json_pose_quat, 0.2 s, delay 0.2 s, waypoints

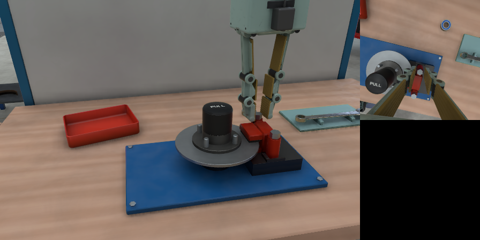R 694 -560 110, 0 0 -100, 11 -99 0, 28. Camera 144 -305 372, 89 -14 -44, -16 -99 -3
{"arm": {"position": [0.694, -0.560, 0.110], "rotation": [0.001, 0.999, 0.053, -0.001], "gripper": 0.028}}

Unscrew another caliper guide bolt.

{"arm": {"rotation": [0.002, 0.999, 0.054, 0.000], "gripper": 0.000}}
